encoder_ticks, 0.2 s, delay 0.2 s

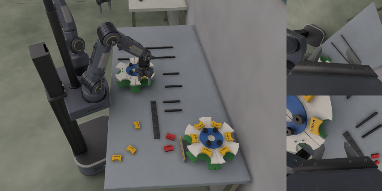R joints -22 22 -22 117 -17 44 -19, 391 -212 990, 0 0 -100, 55 -84 0, 65. L joints 20 0 8 85 -20 90 -80, 365 387 1222, 0 0 -100, 92 39 0, 81. Torso joints 575. Base. Camera -81 -1185 2036, 29 61 -74, 90 -44 -1
1796,2297,1795,3380,1850,2549,1830,65,2272,2046,2138,3020,1822,3077,1142,81,575,0,0,2048

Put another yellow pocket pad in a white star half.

1956,2217,1732,3467,1812,2471,1665,65,2272,2046,2138,3020,1822,3077,1143,81,575,0,0,2048
